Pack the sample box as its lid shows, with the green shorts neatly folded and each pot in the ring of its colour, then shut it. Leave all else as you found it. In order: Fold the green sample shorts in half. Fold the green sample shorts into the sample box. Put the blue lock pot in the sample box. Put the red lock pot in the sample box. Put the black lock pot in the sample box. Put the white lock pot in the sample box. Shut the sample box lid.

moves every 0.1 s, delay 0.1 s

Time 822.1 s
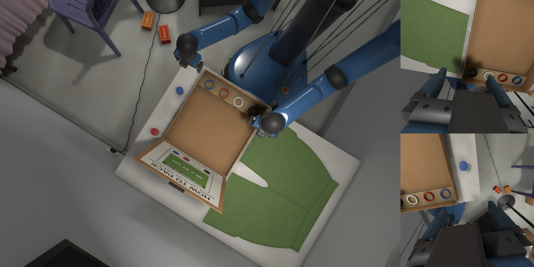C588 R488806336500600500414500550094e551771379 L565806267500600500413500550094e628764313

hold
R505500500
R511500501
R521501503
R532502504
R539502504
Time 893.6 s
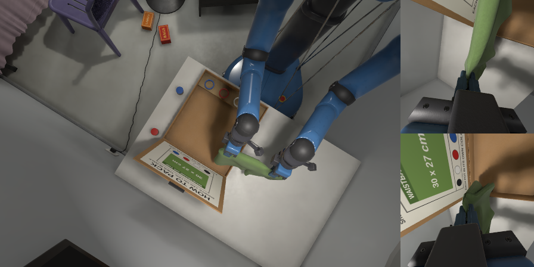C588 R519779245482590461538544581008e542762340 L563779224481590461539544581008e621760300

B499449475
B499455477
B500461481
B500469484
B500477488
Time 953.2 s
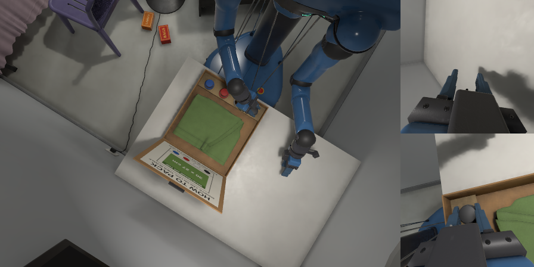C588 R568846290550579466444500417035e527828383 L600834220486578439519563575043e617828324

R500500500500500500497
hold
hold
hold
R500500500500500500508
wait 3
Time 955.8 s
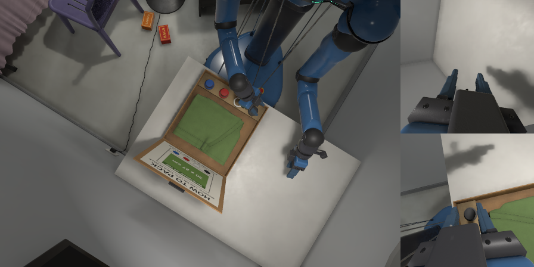C588 R568826290550580466444500417043e527808383 L600814220486578439519563575043e617808324

hold
R496499502500501500500
R491500504500503500500
R483501508500505500500
R475501511500507500503
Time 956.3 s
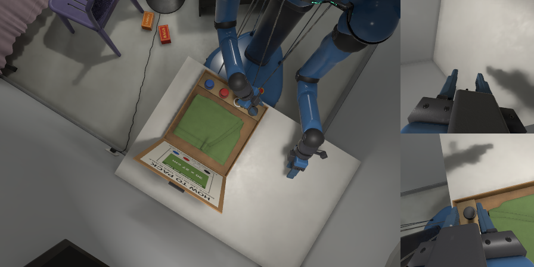C588 R565826291549580465442500419043e526809386 L600814219486578439519563575043e617808324

R466501514500509500500
R460501516500511500500
R457502517500512500500
R456502517500512500500
R456502517500512500500
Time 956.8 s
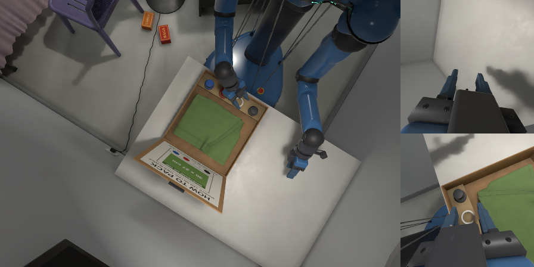C588 R544827299542579456427500432046e527808400 L599814219486578439519563575043e617808324

R455502517500513501500
R454502517500512501500
R455502516500512500503
R455503516501512500500
R454503516501511501504
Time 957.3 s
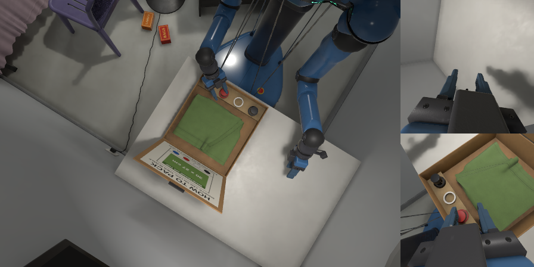C588 R520828308531579447413501450046e535807407 L600814219486578439519563575043e617808324

R454503516500511501500
R454503516500511500504
R454503516500511500500
R453503515501511501500
R453503514501511501500
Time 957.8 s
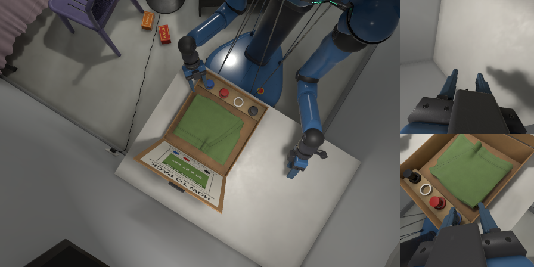C588 R495829316519579442405501469051e539807401 L600814219486578439519563575043e617808324

R455502513500511500500
R461502512500509500500
R469502510501508501500
R478501506501506501500
R487501504
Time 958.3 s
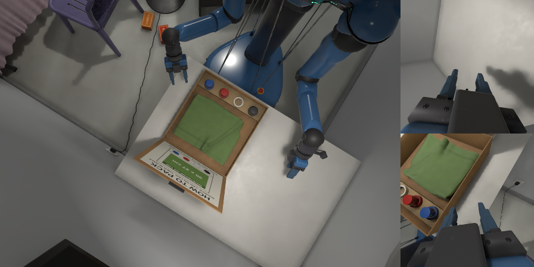C588 R474831322509580440401500486051e534808395 L599814219486578439519563575043e617808324

R494500502500501500500
hold
hold
B500501501
B502510510
B506523524
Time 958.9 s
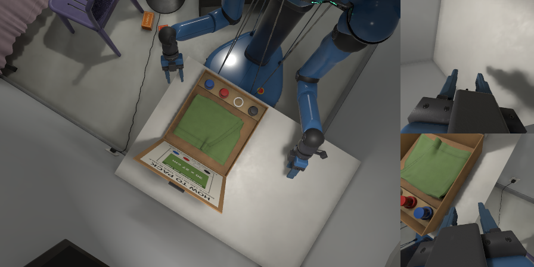C588 R472831323508580440401501487051e534808394 L600814219486578439519563575043e618808324

B509534534
B509535535
B506526524
B503510510
B505499506
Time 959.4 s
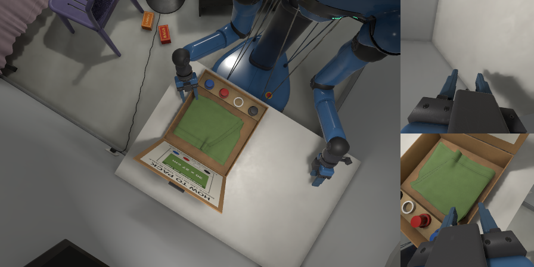C588 R491831299514580442403500477051e544808378 L629816210492578438511563577043e635808318

B513496511
B522498519
B529501525
R504500492501500501500 B534504530
B537505532
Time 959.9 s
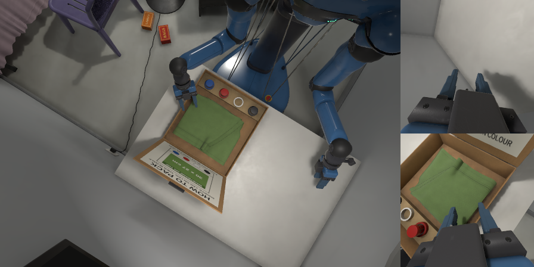C588 R490831285518579442404501471051e538808363 L633814205497578437506563577043e634808310

B537504532
B533502530
B529501527
R500500501 B523500522
B517501515
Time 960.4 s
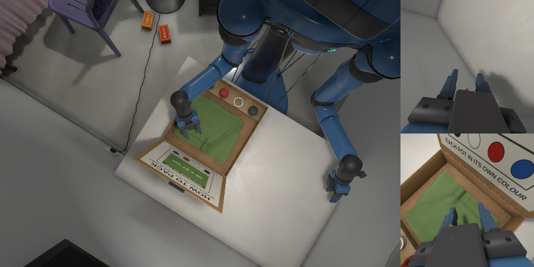C588 R494831256524580445408500460051e534808340 L646814193504578437497563578043e634808297

B509501508
hold
hold
hold
hold
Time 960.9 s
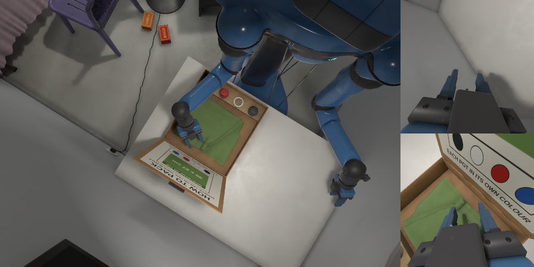C588 R496831251525580445409500458051e534808338 L649814191505578437495563577043e635808296

hold
hold
hold
hold
hold
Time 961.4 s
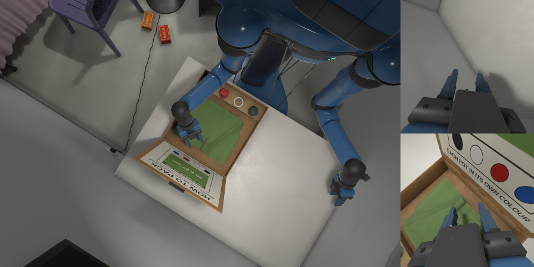C588 R496831250525580445409500458051e534808337 L649814190505578437495563578043e635808296

R497500502
R494500504
R489500507
R483500510500499500500
R477500514
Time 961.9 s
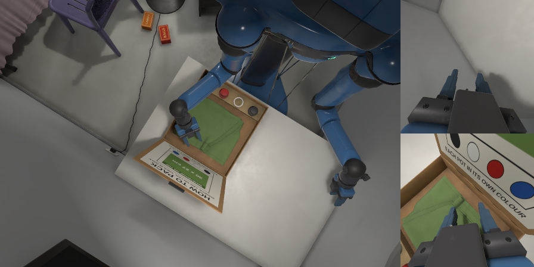C588 R493831252525580445409500458051e534808337 L649814191505578437495563578043e635808296

R472501517500499500500
R468502518
R466503519500499500500
R466503519
R467503518500499500500
